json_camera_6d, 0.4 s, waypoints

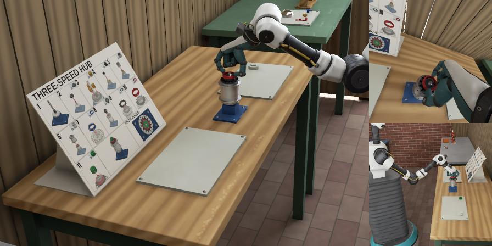R 141 -148 1615, -8 94 33, -72 -29 63, 23, tips 16 20 107, 17 72 108, 6 44 65, -10 42 58, -22 41 52. Base. Camera 735, -6 -89 -45
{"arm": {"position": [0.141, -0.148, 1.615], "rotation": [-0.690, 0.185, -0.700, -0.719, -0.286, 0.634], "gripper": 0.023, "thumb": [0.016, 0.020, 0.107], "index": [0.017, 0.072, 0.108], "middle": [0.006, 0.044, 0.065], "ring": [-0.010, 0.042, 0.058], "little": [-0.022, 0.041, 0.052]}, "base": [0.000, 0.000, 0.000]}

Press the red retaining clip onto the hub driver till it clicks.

{"arm": {"position": [0.142, -0.148, 1.617], "rotation": [-0.690, 0.185, -0.700, -0.719, -0.286, 0.634], "gripper": 0.008, "thumb": [0.016, 0.025, 0.106], "index": [0.018, 0.068, 0.107], "middle": [0.006, 0.045, 0.065], "ring": [-0.010, 0.041, 0.059], "little": [-0.021, 0.041, 0.053]}, "base": [0.000, 0.000, 0.000]}
